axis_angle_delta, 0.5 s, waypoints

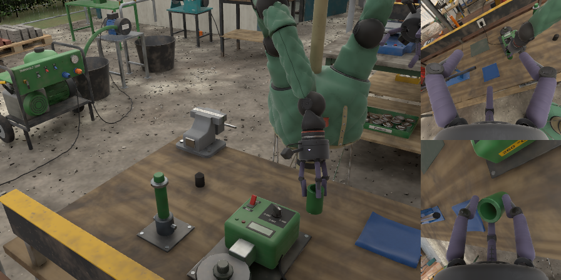R 637 -250 102, 51 -8 -85, -55 -79 -26, 49. L 492 26 440, 61 -71 -35, -73 -68 10, 102. Camera 1463 -635 761, -87 11 -48, 14 99 -4

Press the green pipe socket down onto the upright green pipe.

right position: -2.1 -7.1 10.0; rotation: -0.02 0.04 -1.00 9.9; gripper: 4.7
left position: 0.0 0.0 0.0; rotation: -0.02 -0.81 0.59 0.1
